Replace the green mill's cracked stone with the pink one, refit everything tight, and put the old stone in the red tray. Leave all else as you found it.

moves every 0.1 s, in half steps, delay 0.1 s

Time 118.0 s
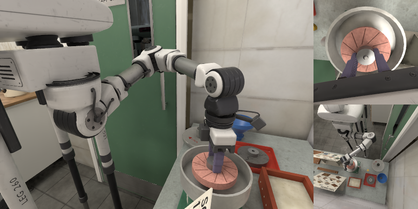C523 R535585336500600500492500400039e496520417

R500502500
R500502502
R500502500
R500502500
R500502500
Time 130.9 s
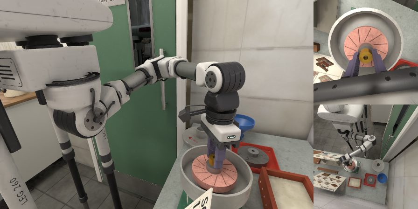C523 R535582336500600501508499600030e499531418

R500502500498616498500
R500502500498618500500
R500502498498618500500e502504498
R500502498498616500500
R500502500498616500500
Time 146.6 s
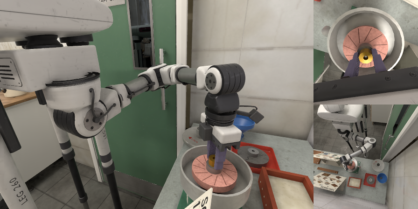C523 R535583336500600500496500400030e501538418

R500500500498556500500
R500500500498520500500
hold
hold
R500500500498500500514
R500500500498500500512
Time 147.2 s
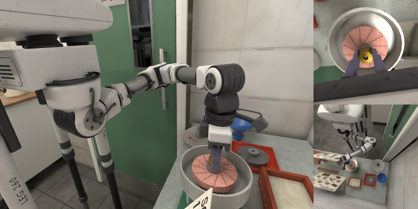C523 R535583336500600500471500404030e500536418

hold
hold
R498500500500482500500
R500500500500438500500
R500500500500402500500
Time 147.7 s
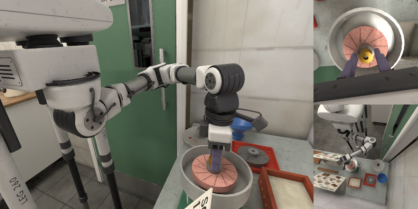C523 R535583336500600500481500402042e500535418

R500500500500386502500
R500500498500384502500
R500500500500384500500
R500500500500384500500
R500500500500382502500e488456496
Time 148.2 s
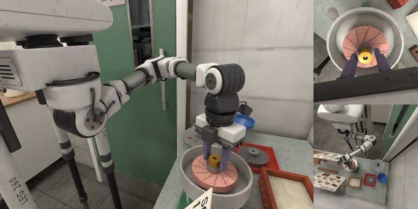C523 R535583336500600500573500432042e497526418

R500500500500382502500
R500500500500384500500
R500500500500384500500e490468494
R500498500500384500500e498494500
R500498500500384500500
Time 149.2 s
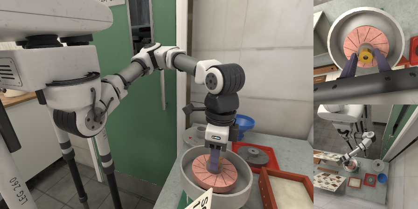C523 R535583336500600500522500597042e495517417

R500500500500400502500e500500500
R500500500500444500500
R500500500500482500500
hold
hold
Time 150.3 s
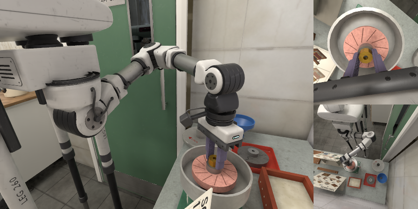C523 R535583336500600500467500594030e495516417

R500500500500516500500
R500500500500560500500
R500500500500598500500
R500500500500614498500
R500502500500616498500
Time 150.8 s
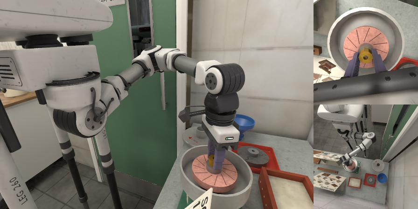C523 R535583336500600500514500599030e497522418

R500502500500616498500
R500502500500618500500
R500502500500618500500
R500502500498616500500
R500502500498616500500
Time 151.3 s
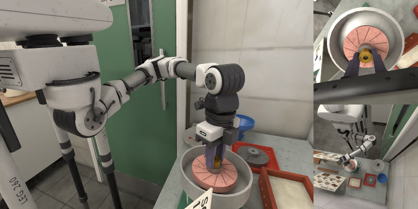C523 R535583336500600500593500537030e499531418

R500502500498616500500
R500502500500616500500
R500502500500618500500
R500502500498618498500e498502500
R500502500498616498500
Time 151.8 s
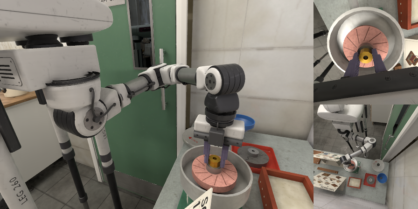C523 R535583336500600500578500438030e500537418

R500502500498616498500
R500502500500612498500e500504500
R500502500498602498500e494482500
R500502500498588500500
R500502500498572500500
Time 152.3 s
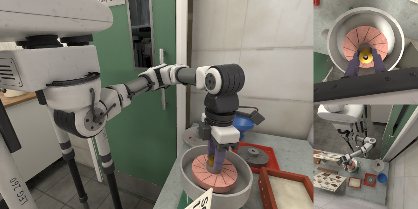C523 R535583336500600500493500400030e500536418

R500502500498554500500
R500500500498538500500
R500500500498524500500
R500500500498514500500
hold
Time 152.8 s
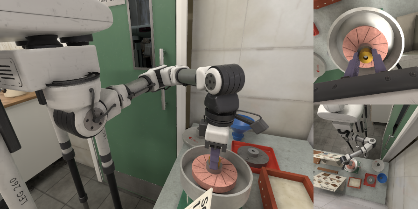C523 R535583336500600500457500410030e501538418

hold
R500500500500500500520
hold
hold
hold
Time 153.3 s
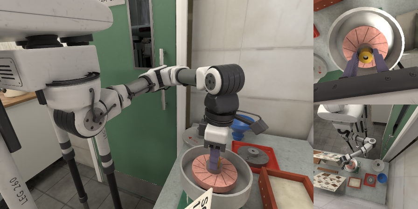C523 R535583336500600500456500410050e501539418

hold
hold
R500480500
R500460502500500500530e492462502
R503450518500496500500e478454511
R507452540500490500500e459446519
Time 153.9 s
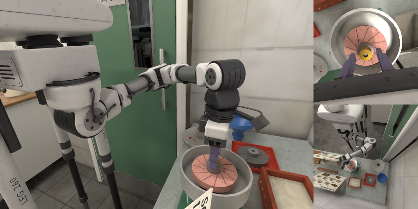C523 R535578337500600500456500410050e499533419

R515466576500482500500e431454534
R520480605500478500500e415478545
R520492623500476500500e415506545
R522498627500476500500e421514539
R522506629500474500500
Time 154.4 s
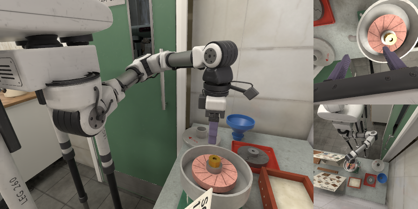C523 R540571360500600500472500404080e480529429

R522510631500474500500
R522514629500474500500
R524518629502474500500
R524528627502474500500
R522536625502476500500
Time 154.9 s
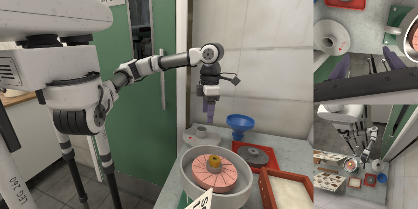C523 R546574394500600499495499400080e466534434

R522546621502476500500
R522558615502474498500
R520576603502474498500
R517590589502474500500
R512598564502476500500
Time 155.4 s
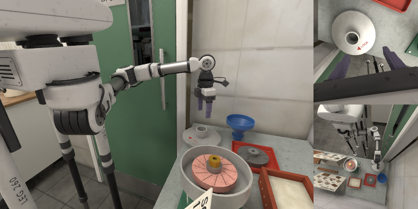C523 R551590423500600499518499402080e462543435

R509596540502480498500
R505576520502488498500
R502552508
R502526500500498500500
hold
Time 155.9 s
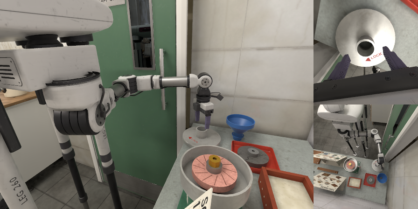C523 R552609431500600500529500404080e462551435

hold
hold
hold
R500512500
R500526500
R500534500
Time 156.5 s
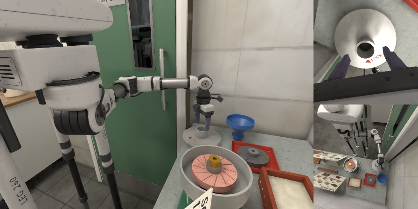C523 R552611431500600500530500405080e462552435

R500536500
R498536500
R498534500502500500484
R500528500
R500520500
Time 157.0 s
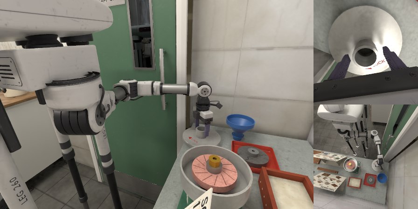C523 R552620431500600500530500405080e462556435

R500510500
hold
hold
R500500500500500500460
R500500500500500500460
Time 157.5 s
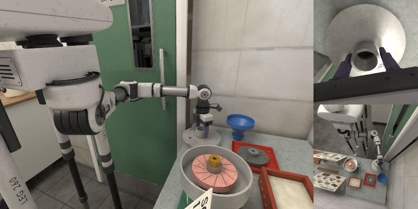C523 R552622431500600501530501405057e462556435

R500500500498500500490
R500500500498500500490
R500500500500500500490
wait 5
R500480500498498500500
R500456500498494500500
R500422496500490500500
R498396488502484500500
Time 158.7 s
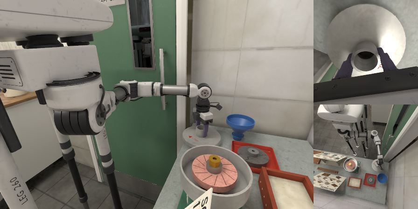C523 R552616431500600500533500405056e462553435

R497384476500468500500e500454502
R495386466500450500500
R492394452500442500500
R490398440500440500500
R487408426500440500500
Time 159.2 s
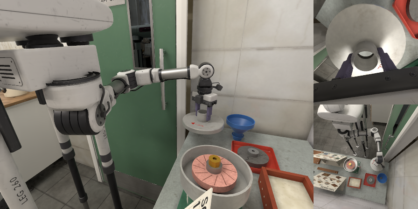C523 R551592424500600500561501421056e462542435

R485418418500440500500
R485430408500440500500
R483440401498440500500
R482450395498440500500
R482458391500440500500
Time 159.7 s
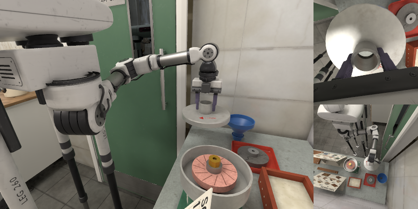C523 R547571400500600500595500470056e465528433

R482466389500440500500
R482472387500440500500
R480478387498440500500
R480484387498440500500
R480490385498440500500e549464470
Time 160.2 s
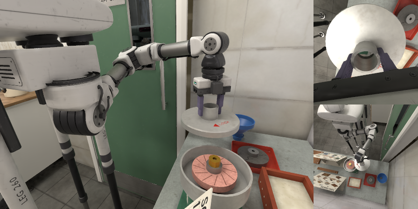C523 R542565371500600500597500524056e473516427

R482492385500440502500e561476468
R480496385500440502500e571490466
R482502391500442500500e573498464
R483510409500450500500e569516470
R488518432498462500500e555520476
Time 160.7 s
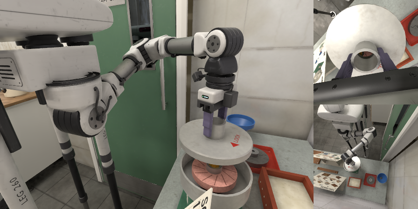C523 R537565343500600501571500571056e490513418

R495528462498478500500
R500536486500490500500
R500536498
R500530500
R498516500
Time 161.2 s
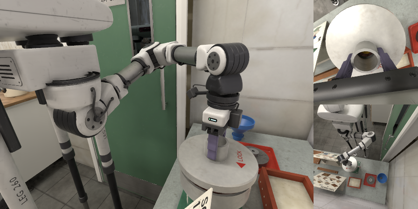C523 R535574336500600500560500580056e495517417

R498502500
hold
hold
R500496502
R500500502
R500504500
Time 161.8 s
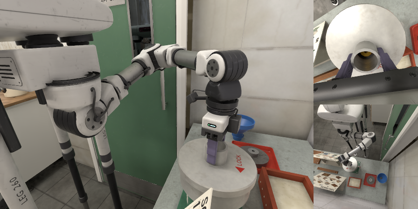C523 R535576336500600500560500580056e495518417

R500506500
R500504500
R500504500
R498504500
R498502500
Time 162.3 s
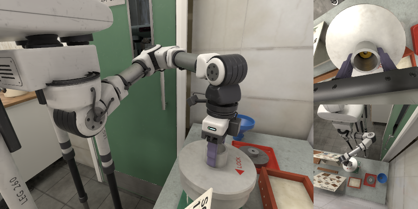C523 R535578336500600500560500580056e496519417

R500500500
R500500500
R500496500
hold
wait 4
R500496500498540500500
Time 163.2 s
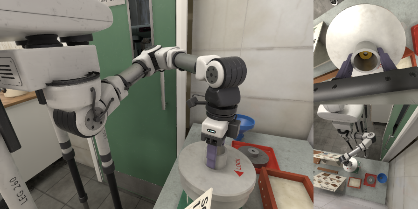C523 R535579336500600501560499580056e496519417

R500496500498580500500
R500496500498598500500
R500496500498598500500
R500498500498598500500
R500498500498598500500
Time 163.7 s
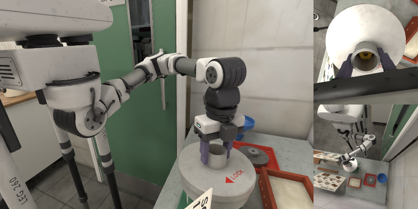C523 R535579336500600501599500511056e499527418

R500498500498598500500
R500498500498598500500
R500498500498598500500
R502498500498598500500e504518500
R502498500498598500500e496494502
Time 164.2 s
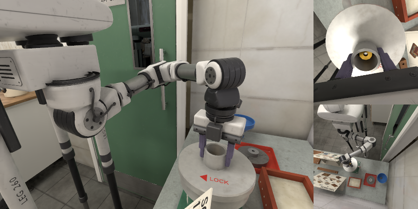C523 R535579336500600501570500429056e501535418

R502498500498598500500
R502498500498598500500e502512500
R502498500498596500500e498500502
R502500500498592500500e494486502
R502500500498586500500
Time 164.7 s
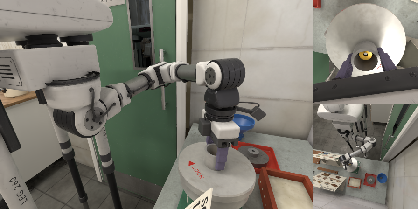C523 R535580336500600501489501401056e500534418

R502500500498574500500
R502500498498562500500
R502500498498550500500
R502500498498538500500
R502498498498528500500
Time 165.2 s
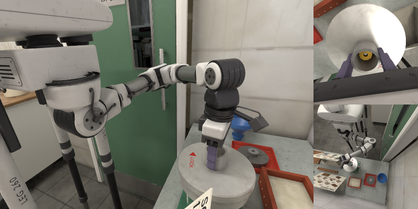C523 R535580336500600501441501419056e501537418

R502498498498520500500
hold
hold
hold
R500496500500500500500
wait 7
R500500500500500500524
hold
hold
hold
hold
hold
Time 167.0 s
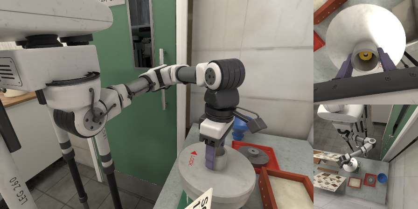C523 R535580336500600501436501423056e501538418

hold
hold
hold
hold
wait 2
R500482500498506500500
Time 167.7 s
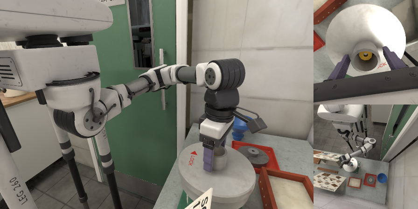C523 R535580336500600501436501423080e501538418

R502462498498506500460e496466498
R502446500500500500460e496454496
R504442508500492500460e490454498
R515448530500482500500e468442509
R528460557500470500500e451446520
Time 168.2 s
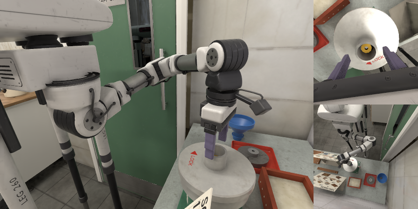C523 R536569337500600500437500422075e500531417

R541474585500460500463e445472528
R551486602500454500500e449496530
R558496610500450500500e453502528
R556502612500448500500e461502521
R556504612500448500500e468500515
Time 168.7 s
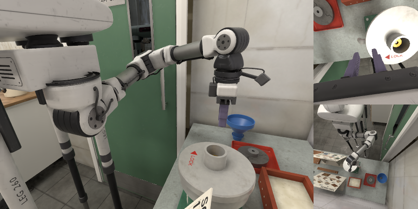C523 R550564364500600500476500403030e485524425

R556506612500448500500
R558508612502448500500
R556510612502450500500
R556514612502450500500
R556520610500448500500
